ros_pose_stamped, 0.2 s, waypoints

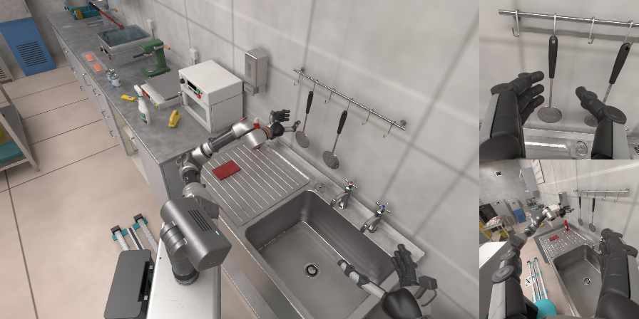R 504 -57 904, -18 97 -18, 98 16 -12, 126, tips 0 -75 145, 23 74 147, 0 74 147, -23 74 147. L 477 734 731, 82 58 1, 58 -82 1, 51, tips 0 36 145, 23 -32 147, 0 -32 147, -23 -32 147. Base. Camera 181 -361 1548, 3 72 -70, 100 -5 -1
right_pose: {position: {x: 0.5039, y: -0.0573, z: 0.9042}, orientation: {x: -0.524, y: -0.561, z: -0.379, w: 0.517}}
right_gripper: {position: 0.1261}
right_thumb: {thumb_x: 0.0000, thumb_y: -0.0753, thumb_z: 0.1451}
right_index: {index_x: 0.0230, index_y: 0.0736, index_z: 0.1467}
right_middle: {middle_x: 0.0000, middle_y: 0.0736, middle_z: 0.1467}
right_ring: {ring_x: -0.0230, ring_y: 0.0736, ring_z: 0.1467}
left_pose: {position: {x: 0.4773, y: 0.7336, z: 0.7306}, orientation: {x: -0.669, y: -0.215, z: -0.679, w: 0.212}}
left_gripper: {position: 0.0511}
left_thumb: {thumb_x: 0.0000, thumb_y: 0.0364, thumb_z: 0.1449}
left_index: {index_x: 0.0230, index_y: -0.0324, index_z: 0.1467}
left_middle: {middle_x: 0.0000, middle_y: -0.0324, middle_z: 0.1467}
left_ring: {ring_x: -0.0230, ring_y: -0.0319, ring_z: 0.1468}
base: {forward: 0.0000, left: 0.0000, turn_left: 0.000}

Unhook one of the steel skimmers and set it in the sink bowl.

right_pose: {position: {x: 0.5036, y: -0.0574, z: 0.9038}, orientation: {x: -0.524, y: -0.561, z: -0.379, w: 0.517}}
left_pose: {position: {x: 0.4961, y: 0.7565, z: 0.7326}, orientation: {x: -0.660, y: -0.241, z: -0.668, w: 0.244}}
left_gripper: {position: 0.0507}
left_thumb: {thumb_x: 0.0000, thumb_y: 0.0352, thumb_z: 0.1448}
left_index: {index_x: 0.0230, index_y: -0.0332, index_z: 0.1468}
left_middle: {middle_x: 0.0000, middle_y: -0.0332, middle_z: 0.1468}
left_ring: {ring_x: -0.0230, ring_y: -0.0332, ring_z: 0.1468}
base: {forward: 0.0001, left: 0.0000, turn_left: 0.000}
